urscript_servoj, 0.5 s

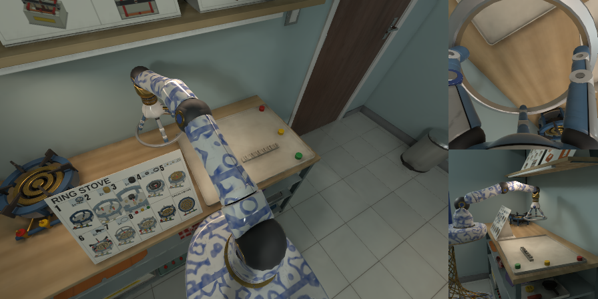R joints 0 65 26 40 -23 80 -106, 688 99 970, -3 2 -100, -54 84 3, 142, tips 0 -93 137, 80 46 143, -78 45 144. Torso joints 583. Base. Camera 8 117 1601, 55 -28 -79, -46 -89 0
servoj([0.0023, 1.1394, 0.4618, 0.6958, -0.4011, 1.3891, -1.8475])
rq_move(0)
set_thumb([0.000, -0.093, 0.137])
set_index([0.080, 0.046, 0.143])
set_middle([-0.078, 0.045, 0.144])
set_torso([0.583])
set_base([0.000, 0.000, 0.0000])

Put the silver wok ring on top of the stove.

servoj([-0.0022, 1.1381, 0.4646, 0.6839, -0.3953, 1.3969, -1.8393])
set_thumb([0.000, -0.115, 0.122])
set_index([0.097, 0.057, 0.118])
set_middle([-0.096, 0.059, 0.118])
